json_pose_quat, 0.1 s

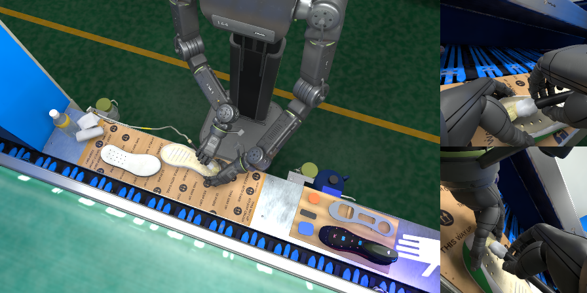R 429 -26 59, 34 -28 -90, 94 2 35, 10, tips 14 28 105, 18 52 105, 3 49 105, -10 45 102, -23 47 92. L 449 4 26, -14 -75 -65, -98 18 -1, 70, tips 13 2 105, 18 -80 106, 3 -81 106, -10 -80 102, -23 -79 90. Base. Camera 781 188 1252, -33 -14 -93, -34 94 -2
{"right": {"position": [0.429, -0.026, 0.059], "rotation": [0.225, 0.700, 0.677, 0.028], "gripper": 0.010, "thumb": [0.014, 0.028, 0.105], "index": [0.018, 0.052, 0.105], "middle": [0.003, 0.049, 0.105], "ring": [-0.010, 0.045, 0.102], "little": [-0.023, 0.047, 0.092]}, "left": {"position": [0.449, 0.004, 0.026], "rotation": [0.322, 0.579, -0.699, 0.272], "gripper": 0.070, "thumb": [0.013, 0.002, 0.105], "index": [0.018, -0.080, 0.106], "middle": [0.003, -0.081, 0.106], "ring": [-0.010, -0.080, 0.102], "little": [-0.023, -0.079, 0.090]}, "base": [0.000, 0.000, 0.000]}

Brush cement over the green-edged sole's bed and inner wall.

{"right": {"position": [0.421, -0.031, 0.059], "rotation": [0.224, 0.679, 0.698, 0.034], "gripper": 0.000, "thumb": [0.012, 0.049, 0.097], "index": [0.017, 0.037, 0.099], "middle": [0.003, 0.047, 0.104], "ring": [-0.010, 0.044, 0.101]}, "left": {"position": [0.449, 0.003, 0.025], "rotation": [0.324, 0.579, -0.698, 0.270], "gripper": 0.055, "thumb": [0.013, -0.013, 0.106], "index": [0.018, -0.071, 0.107], "middle": [0.003, -0.076, 0.106], "ring": [-0.010, -0.077, 0.102], "little": [-0.027, -0.079, 0.091]}}
